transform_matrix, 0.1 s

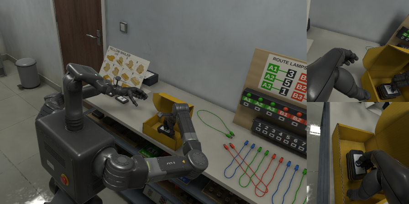R 550 -61 918, -5 -11 -99, 53 84 -12, 71, tips 15 4 124, 21 92 125, 4 89 125, -12 90 121, -27 88 109. L 577 185 1004, 16 -85 -51, -99 -15 -5, 88, tips 15 5 124, 21 -98 125, 4 -99 125, -12 -99 122, -27 -99 105. Base. Camera -350 -652 1805, 66 52 -54, 66 -75 7
right matrix: -0.845 0.532 -0.055 0.550 0.535 0.838 -0.107 -0.061 -0.011 -0.119 -0.993 0.918; gripper: 0.071; thumb: 0.015 0.004 0.124; index: 0.021 0.092 0.125; middle: 0.004 0.089 0.125; ring: -0.012 0.090 0.121; little: -0.027 0.088 0.109
left matrix: 0.040 -0.987 0.156 0.577 -0.508 -0.154 -0.848 0.185 0.861 -0.045 -0.507 1.004; gripper: 0.088; thumb: 0.015 0.005 0.124; index: 0.021 -0.098 0.125; middle: 0.004 -0.099 0.125; ring: -0.012 -0.099 0.122; little: -0.027 -0.099 0.105
base: 0.000 0.000 0.000

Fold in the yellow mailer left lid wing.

right matrix: -0.844 0.532 -0.072 0.549 0.536 0.835 -0.121 -0.063 -0.004 -0.140 -0.990 0.912; gripper: 0.072; index: 0.021 0.090 0.126; middle: 0.004 0.091 0.126; little: -0.028 0.091 0.109
left matrix: 0.057 -0.990 0.127 0.610 -0.428 -0.139 -0.893 0.172 0.902 -0.003 -0.432 0.997; middle: 0.004 -0.098 0.125
